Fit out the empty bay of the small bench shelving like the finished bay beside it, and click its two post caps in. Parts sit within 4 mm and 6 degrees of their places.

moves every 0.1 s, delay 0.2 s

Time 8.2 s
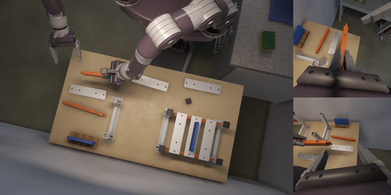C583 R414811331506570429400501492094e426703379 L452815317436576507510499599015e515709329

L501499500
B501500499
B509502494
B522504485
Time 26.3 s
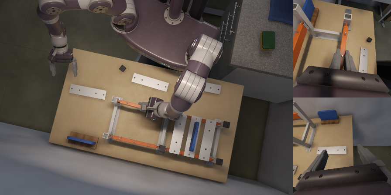C583 R402841322498570429400501504094e419733367 L492841283437577515524501597015e537729290

L501512501
L501516501
L502516501
L502510500
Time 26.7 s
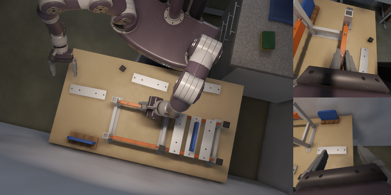C583 R402841322498570429400501504094e419733367 L492845284437577513522501598015e536733288

hold
hold
L501500501
hold
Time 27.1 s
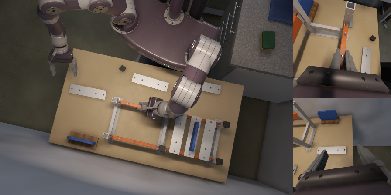C583 R402841322498570429400501504094e419733367 L492849284437576513522501598015e535737286

L501500501500500500519
hold
hold
hold
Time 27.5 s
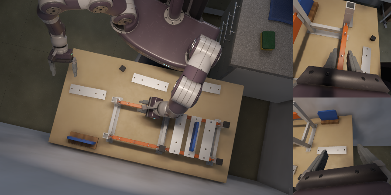C583 R402841322498570429400501504094e419733367 L492849284437577513522501598034e535737286

L501498500
L501491500
L501482501
L502474501
L501471501
